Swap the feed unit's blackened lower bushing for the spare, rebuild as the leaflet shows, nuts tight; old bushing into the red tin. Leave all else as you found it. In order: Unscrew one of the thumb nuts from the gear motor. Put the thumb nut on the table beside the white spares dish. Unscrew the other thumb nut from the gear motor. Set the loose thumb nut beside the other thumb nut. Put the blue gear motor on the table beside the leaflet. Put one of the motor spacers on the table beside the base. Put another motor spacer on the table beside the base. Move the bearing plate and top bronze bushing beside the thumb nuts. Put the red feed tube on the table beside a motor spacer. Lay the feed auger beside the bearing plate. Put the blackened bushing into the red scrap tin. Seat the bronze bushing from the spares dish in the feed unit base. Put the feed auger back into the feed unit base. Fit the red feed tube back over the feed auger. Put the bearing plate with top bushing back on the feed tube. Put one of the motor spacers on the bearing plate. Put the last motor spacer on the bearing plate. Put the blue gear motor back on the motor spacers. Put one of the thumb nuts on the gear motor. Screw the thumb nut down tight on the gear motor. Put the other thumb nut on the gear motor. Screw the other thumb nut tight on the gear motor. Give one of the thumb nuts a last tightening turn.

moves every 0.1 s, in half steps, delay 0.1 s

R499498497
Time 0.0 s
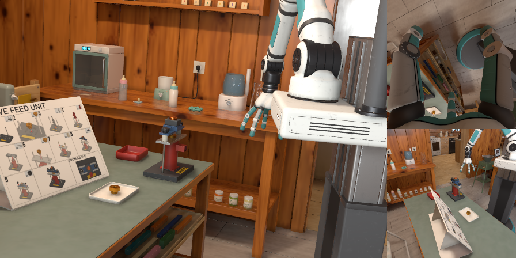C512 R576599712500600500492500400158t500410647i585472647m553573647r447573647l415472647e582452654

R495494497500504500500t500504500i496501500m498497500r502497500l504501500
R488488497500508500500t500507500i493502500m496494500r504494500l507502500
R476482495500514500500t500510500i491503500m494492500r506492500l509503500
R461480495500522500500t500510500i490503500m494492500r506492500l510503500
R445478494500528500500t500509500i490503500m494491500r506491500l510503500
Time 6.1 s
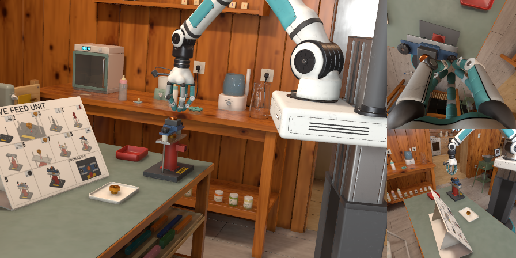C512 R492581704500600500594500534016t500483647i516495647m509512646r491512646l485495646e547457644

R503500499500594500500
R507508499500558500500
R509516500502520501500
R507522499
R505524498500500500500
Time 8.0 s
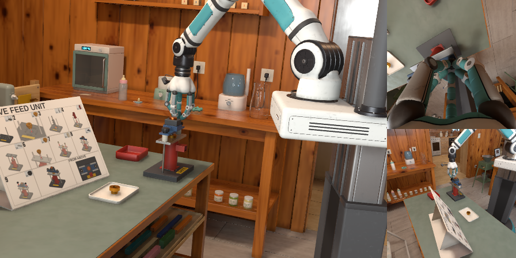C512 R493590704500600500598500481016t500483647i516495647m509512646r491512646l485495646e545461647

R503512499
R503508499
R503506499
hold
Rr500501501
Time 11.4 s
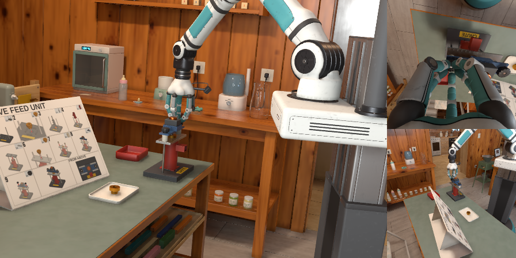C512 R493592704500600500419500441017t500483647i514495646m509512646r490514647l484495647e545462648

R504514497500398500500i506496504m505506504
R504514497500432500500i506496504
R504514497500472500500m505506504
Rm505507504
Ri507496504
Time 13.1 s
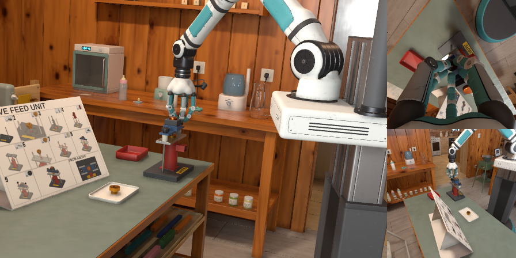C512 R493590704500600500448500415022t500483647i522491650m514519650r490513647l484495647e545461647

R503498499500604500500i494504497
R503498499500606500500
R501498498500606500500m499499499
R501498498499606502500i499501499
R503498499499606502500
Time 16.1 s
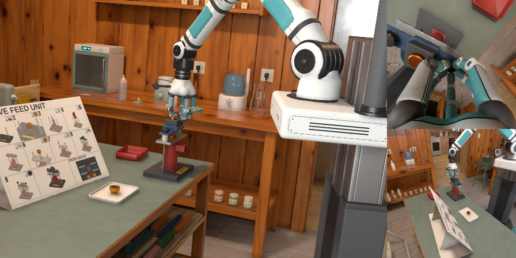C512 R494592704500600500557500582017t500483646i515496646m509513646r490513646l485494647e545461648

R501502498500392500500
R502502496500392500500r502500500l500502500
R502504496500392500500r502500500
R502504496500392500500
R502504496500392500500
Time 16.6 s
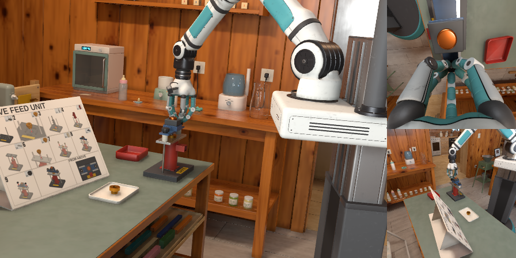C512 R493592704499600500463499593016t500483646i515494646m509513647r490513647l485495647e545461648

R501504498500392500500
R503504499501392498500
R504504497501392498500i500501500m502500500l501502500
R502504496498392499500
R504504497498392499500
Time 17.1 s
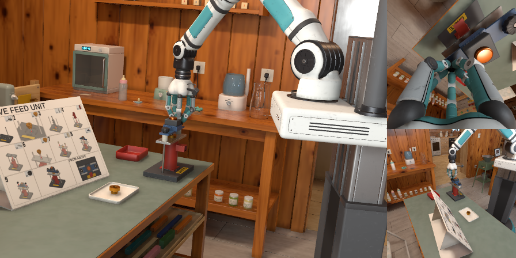C512 R493592704500600501402499520016t500484646i515494647m509512647r491513647l485495647e545461648

R504504497500392500500i500501500
R502504496500392500500m500501500
R502504496500392500500r500500499
R502504496500392500500
R502504496500394500500m499500500l500502500
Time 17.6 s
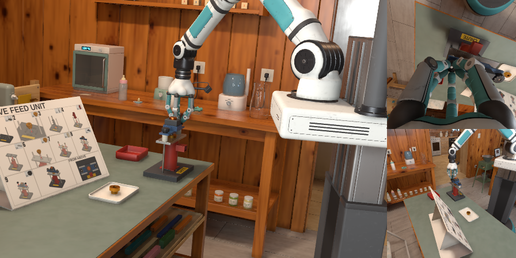C512 R493592705499600500429500429017t500484646i516496647m510513647r491513646l485495647e545461648

R502504496500424500500i499499500
R502504496500466500500r500500501
Rl499502499
R502504496500498500500
Ri498498500
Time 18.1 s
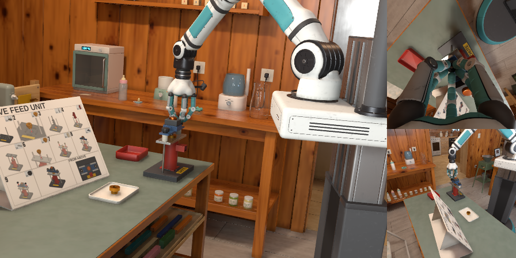C512 R493592704500600500466500406017t500484646i516496647m510513647r491513647l485495646e545461648

R503498499
R503490499500500500500l500501500
R501488498500530500500
R502492496500572500500i500501500l501499501
R503496499500598500500i501501500
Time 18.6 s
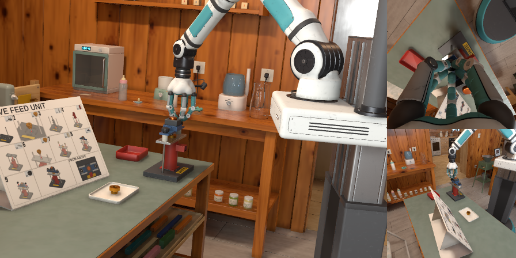C512 R493590704500600500443500418016t500484646i514494647m509513647r491513647l484497646e545461647

R503498499500604500500
R503498499500606500500
R501498498500606500500
R501498498500606500500
R501498498500606500500
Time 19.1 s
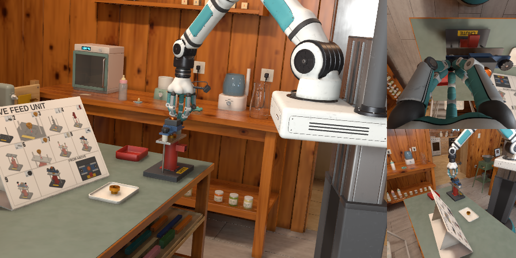C512 R493590704500600500400500492016t500484646i515495647m509513647r491513647l485495647e545461647

R503498499500606500500
R503498499500606500500
R503498499500606500500
R501498498502604501500
R501498498502604501500
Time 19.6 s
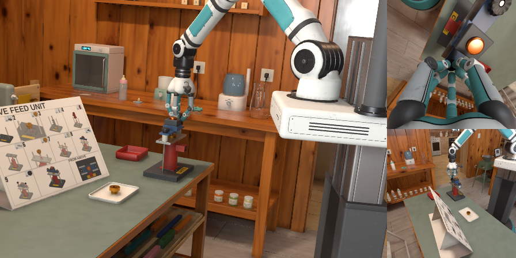C512 R494590704500600500438500579016t500484646i515495647m509513647r491513647l485495647e545461647

R503498499499606502500
R503498499499606502500
R503498499500606500500
R502498496500606500500
R502498496500606500500
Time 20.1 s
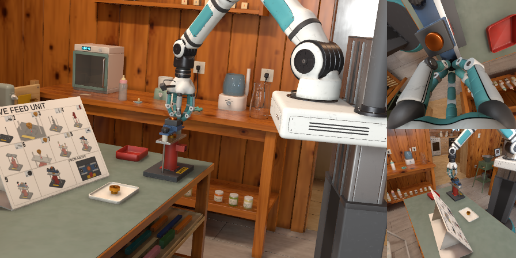C512 R494590704500600500531500595016t500484646i515495647m509513647r491513647l485495647e545461647

R501498498500604500500
R503498499500604500500
R503498499500606500500
R503496499502606501500
R501498498502606501500
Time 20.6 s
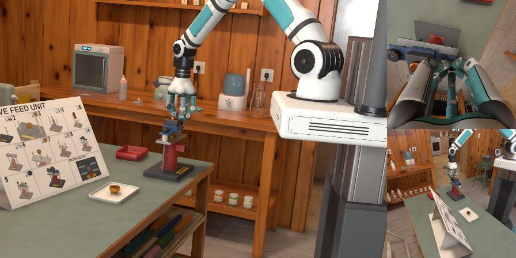C512 R494590704500600500596500527016t500484646i515495647m509513647r491513647l485495647e545461647

R501502498500578500500
R501510498500536500500
R503510499500482500500
R504506497500430500500
R502504496500400500500
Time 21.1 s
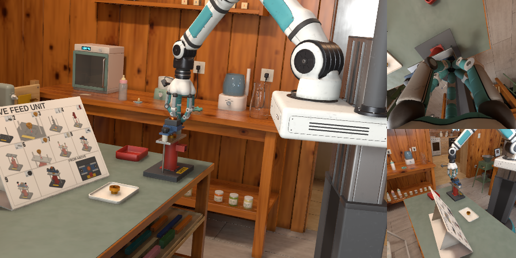C512 R494591705500600500600500504016t500484646i515495647m507513646r491513647l485495647e545461648

R501504498500392500500m503500501
R501504498500392500500
R501504498500392500500l499500499
R501504498500392500500m504500501
R501504498498392499500m505500502
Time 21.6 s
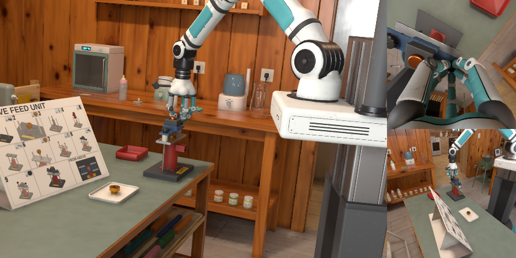C512 R494591704500600501560499580016t500484646i515495647m507513645r491513647l485495647e545461648

R501504498498392499500r500500499
R502504496500392500500m506500502
R502504496500392500500m507501503
R502504496498392499500
R502504496498392499500m508501503l501500501
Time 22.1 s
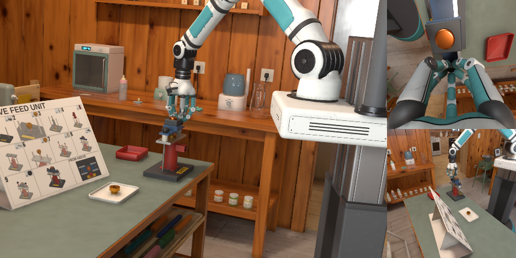C512 R493591705500600501467499594015t500484646i515495647m507512645r491513646l484495646e545461648

R502504496500392500500
R502504496500392500500
R502504496501392498500m509502504r500500501
R502504496501392498500i499501499
R503504495499392497500
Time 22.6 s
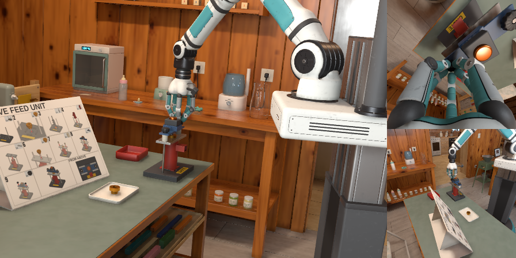C512 R493591705499600501403499524015t500484646i516494647m508512646r491513647l485495647e545461648

R504506495499392497500i498502499m509503504
R504506495500392500500m510504504
R504506495500392500500
R506506496501392498500m510505504
R506506496501390498500i497502499
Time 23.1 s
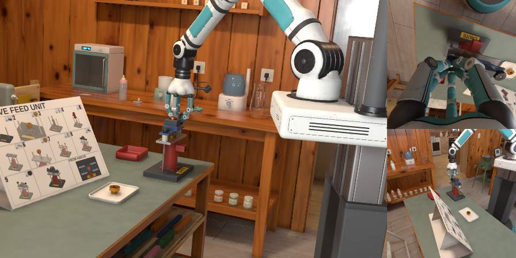C512 R493591705499600500426500433015t500484646i517495647m508511646r491513647l485495647e545461648

R504506495501414498500
R505506498500458500500i496502498m510505504
R505506498500488500500
hold
Ri495502498m510505504
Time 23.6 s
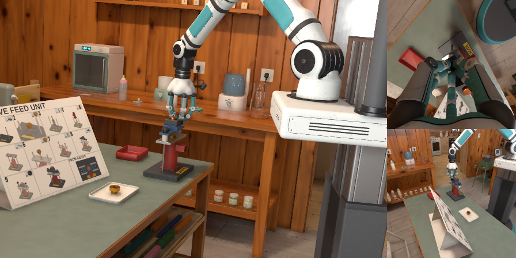C512 R493591705499600500466500406016t500484646i517495647m509512646r491513647l485495647e545461648

R504502497
R504494497i495502497m511506504
R504490495500522500500
R504492497500564500500m500501500
R503496499500594500500i501499500m493497497
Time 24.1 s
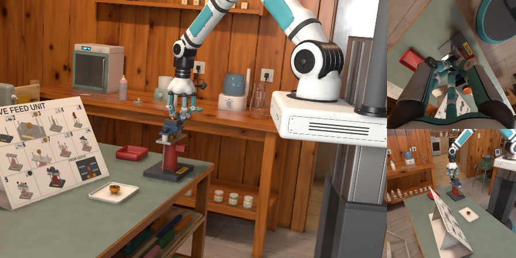C512 R493590704500600500454500411023t500484646i512497645m519517650r491513647l485495647e546460647

R503498499500604500500i503498502m491496497
R503498499500604500500
R501498498500606500500
R501498498500606500500
R501498498500606500500
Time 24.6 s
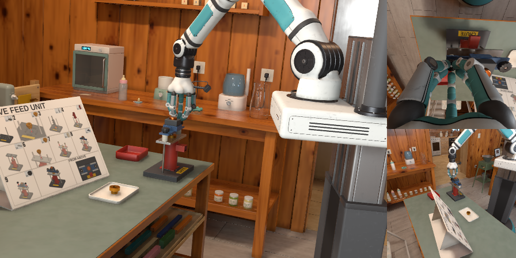C512 R493590704500600500401500488017t500483646i515495647m510513647r491513647l485495647e545461647

R503498499499606502500
R503498499499606502500
R503498499500604500500
R501498498500604500500
R501498498500606500500
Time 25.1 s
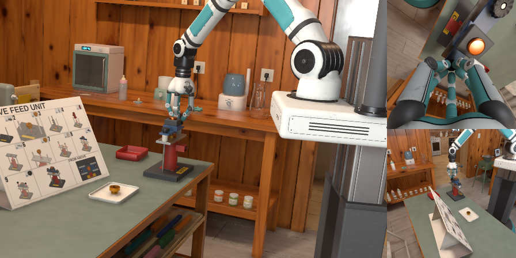C512 R493590704500600500442500582017t500483646i515495647m509513647r491513647l485495647e545461647

R503498499500606500500
R503498499500606500500
R503498499500606500500
R501498498500606500500
R501498498500606500500
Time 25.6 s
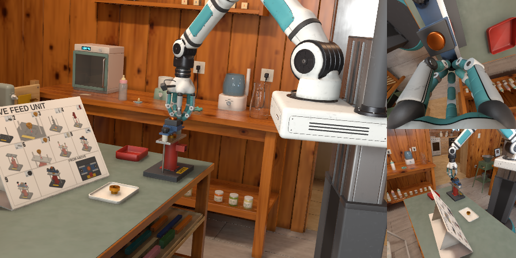C512 R494590704500600500537500593017t500483646i515495647m509513647r491513647l485495647e545461647

R502498496502604501500
R504498497502604501500
R503498499499606502500
R503498499499606502500
R501498498500606500500
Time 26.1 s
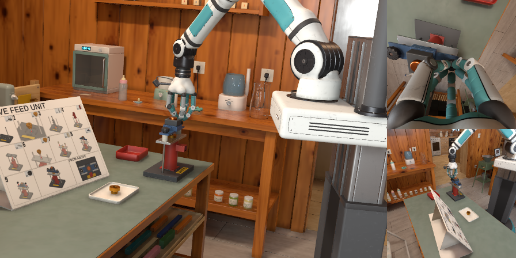C512 R494590704500600500595500530017t500483646i515495647m509513647r491513647l485495647e546461647

R501500498500586500500
R501508498500544500500
R503510499500492500500
R503506499500440500500
R504504497500406500500
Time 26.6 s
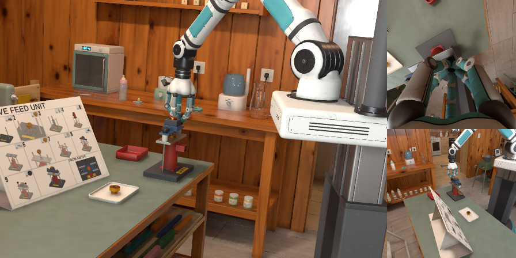C512 R493591705500600500600500493017t500483646i514496646m510513647r490513647l485494647e545461648

R504504497500394500500l500501499
R504504497500392500500i502498501r501500499
R504504497500392500500
R502504496500392500500
R502504496501392498500i502497502l500501500
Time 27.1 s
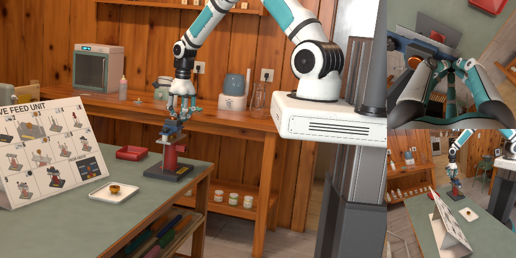C512 R493591705499600500555500583017t500484646i514497645m509513647r490513647l484495647e545461648

R504504497501392498500
R504504497500392500500
R504504497498392499500i503496503
R504504497499392497500l501502499
R504504497501390498500
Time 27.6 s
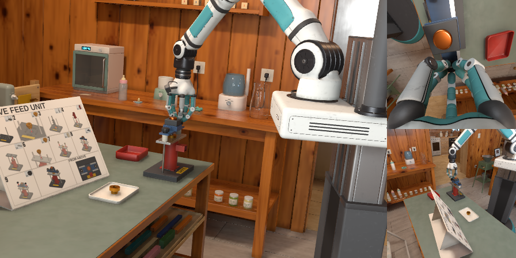C512 R493591705500600500461500592017t500484646i514496646m509513647r491513646l484495647e545461648

R504506495500390500500i504496503
R504506495500392500500i504495503
R505506498501392498500l502501499
R504506497501392498500
R504506497501392498500
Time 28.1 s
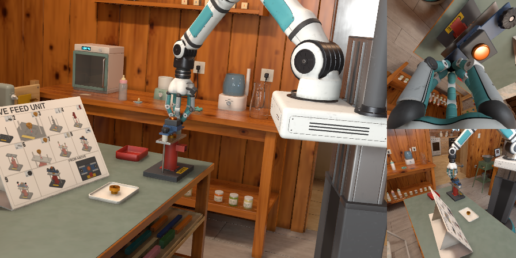C512 R493591704499600500404499528017t500484646i514496646m509513647r491513646l484496647e545461648

R505506498501392498500i505495503l503500499
R505506498500392500500
R504506500500392500500i505494503
R504506500500392500500
R503506499502392501500
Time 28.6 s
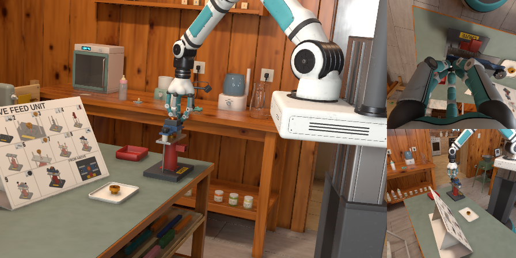C512 R493591704500600500424500436017t500484646i515496646m509513647r491513646l485495646e545461648

R503506499502408501500
R503508499500448500500
R503508499500482500500i504494503l499500500
Rl499500501
hold
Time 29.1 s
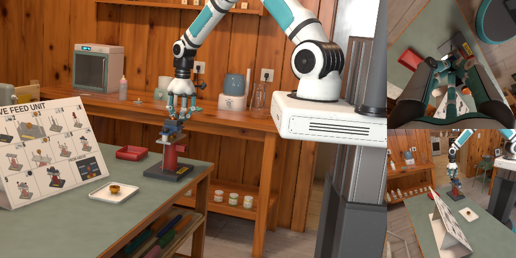C512 R493591704500600500466500406017t500484646i515496646m509513647r491513646l486495646e545461648

R502504501i505493503
R502496501
R504492502500514500500l498499500
R504492500500556500500i501500500
R504494497500590500500i497505498l499500500
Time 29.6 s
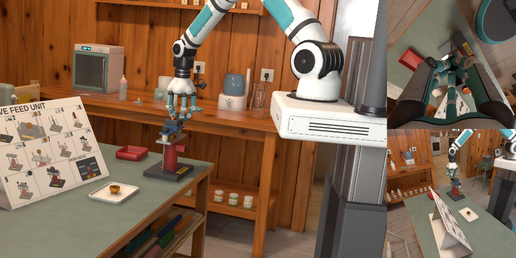C512 R494590705500600500457500410017t500484646i519489649m509513647r491513646l485495646e545461647

R502496496500602500500
R501498498502606501500
R500498500502606501500
R501498498499606502500
R503498499499606502500
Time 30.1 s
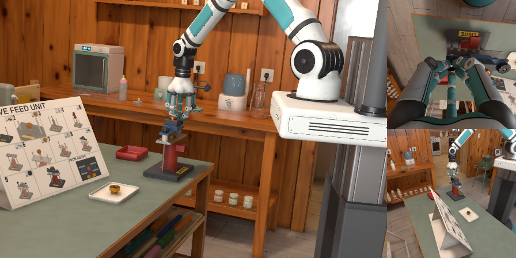C512 R493590704500600501401500484017t500484646i516494647m509513647r491513646l484495647e546460647

R503498499500606500500i499501500
R503498499500604500500
R502498496500604500500
R502498496500606500500
R501498498499606502500
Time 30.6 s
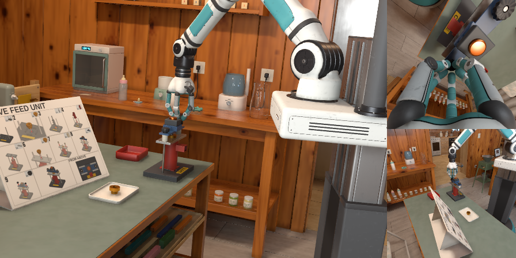C512 R494590704500600500432500573017t500484646i515495647m509513647r491513646l484495647e545460647

R503498499499606502500
R503498499500606500500
R503498499500606500500
R501498498500606500500
R503498499500606500500
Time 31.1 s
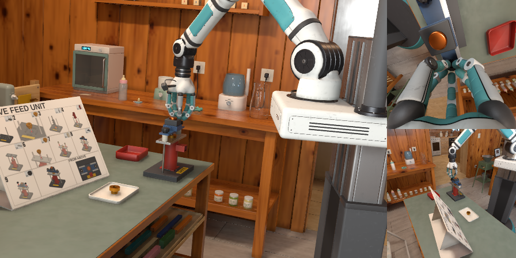C512 R494590704500600500533500594017t500484646i515495647m509513647r491513646l484495647e545460647

R503498499500604500500
R503498499500604500500
R501498498502606501500
R501498498502606501500
R501498498499606502500
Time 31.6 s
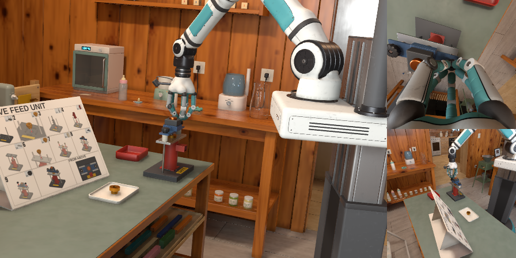C512 R494590704500600500594500534017t500484646i515495647m509513647r491513646l484495647e545460647

R503500499499592502500
R503506499500552500500
R502510496500504500500
R501508498500450500500
R502504496500412500500
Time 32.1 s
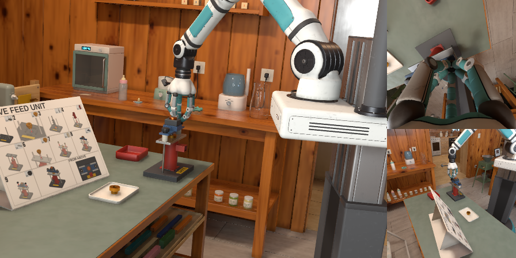C512 R493591705500600500599500490017t500484646i515496647m509514647r491513646l484495647e545461648

R502502496500396500500i500498500m501499500
R502504496500392500500
R502504496500392500500i500497500
R504502497500392500500
R504504497500392500500i500498500m502498500
